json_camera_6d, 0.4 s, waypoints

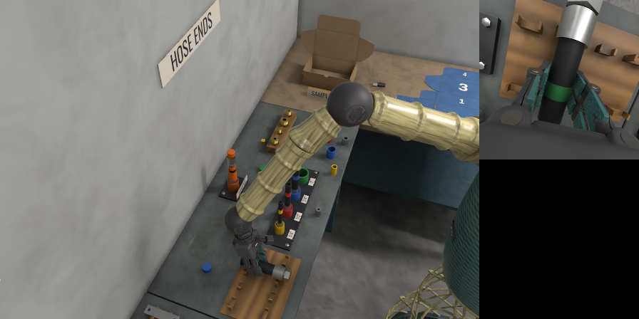R 59 354 1506, 27 74 62, -38 67 -63, 37. Base. Camera 1388, -4 -69 -72
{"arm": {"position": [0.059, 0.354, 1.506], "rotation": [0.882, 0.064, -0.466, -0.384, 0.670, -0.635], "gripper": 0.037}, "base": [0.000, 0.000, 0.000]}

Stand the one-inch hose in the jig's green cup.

{"arm": {"position": [0.087, 0.201, 1.456], "rotation": [0.978, 0.167, -0.123, -0.199, 0.586, -0.786], "gripper": 0.027}, "base": [0.000, 0.000, 0.000]}
